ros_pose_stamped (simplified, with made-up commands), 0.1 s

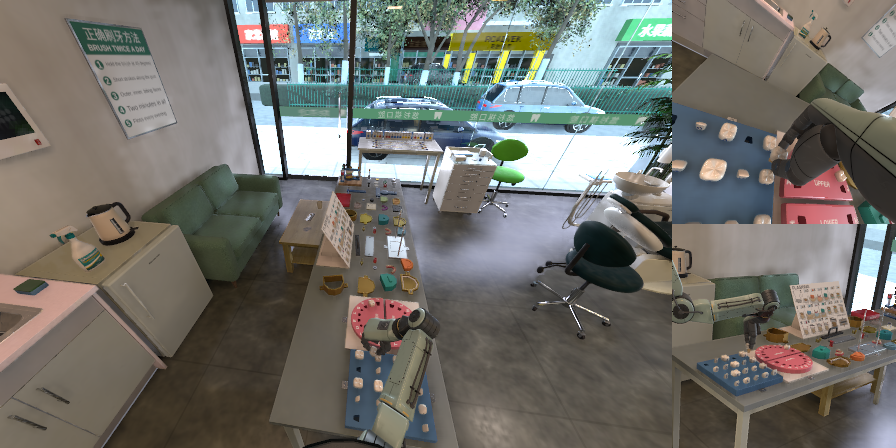R 538 -94 80, 0 0 -100, 38 93 0, 9, tips 19 36 148, 22 74 150, 8 54 76, -14 51 67. Base. Head 5 36. Camera 117 7 939, 81 7 -59, 8 -100 0
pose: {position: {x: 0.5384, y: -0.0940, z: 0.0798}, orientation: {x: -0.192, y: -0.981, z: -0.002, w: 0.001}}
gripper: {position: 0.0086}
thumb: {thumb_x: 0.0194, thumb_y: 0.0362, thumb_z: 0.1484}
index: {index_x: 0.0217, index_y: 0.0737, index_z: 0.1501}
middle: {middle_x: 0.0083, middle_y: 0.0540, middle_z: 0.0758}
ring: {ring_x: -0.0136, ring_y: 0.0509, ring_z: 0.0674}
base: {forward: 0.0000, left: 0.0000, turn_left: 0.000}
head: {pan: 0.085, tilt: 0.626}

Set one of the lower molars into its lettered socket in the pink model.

pose: {position: {x: 0.5566, y: -0.1196, z: 0.0857}, orientation: {x: -0.273, y: -0.962, z: -0.002, w: 0.001}}
gripper: {position: 0.0000}
thumb: {thumb_x: 0.0206, thumb_y: 0.0515, thumb_z: 0.1437}
index: {index_x: 0.0240, index_y: 0.0576, index_z: 0.1449}
middle: {middle_x: 0.0083, middle_y: 0.0538, middle_z: 0.0763}
ring: {ring_x: -0.0136, ring_y: 0.0510, ring_z: 0.0671}
base: {forward: -0.0001, left: 0.0000, turn_left: 0.000}
